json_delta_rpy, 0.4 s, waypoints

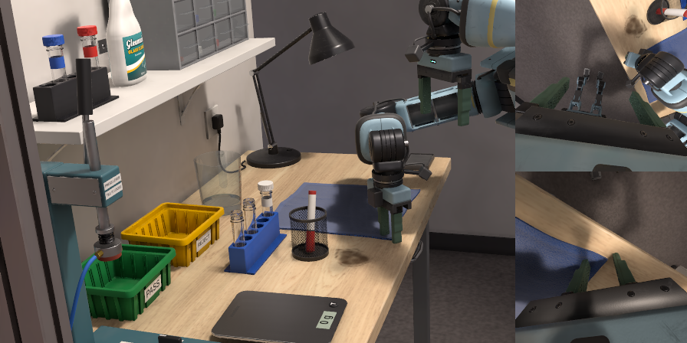R 471 -172 15, -2 0 -100, 4 100 0, 42. L 431 -30 315, 0 0 -100, 0 -100 0, 110. Camera 1311 1152 702, -35 -88 -32, -91 40 -8

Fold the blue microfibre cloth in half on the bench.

{"right": {"position": {"x": -0.6, "y": -10.2, "z": -2.8}, "rotation": {"roll": 0.5, "pitch": 0.0, "yaw": 0.0}, "grip": 0.11}, "left": {"position": {"x": 0.4, "y": -0.2, "z": 0.1}}}
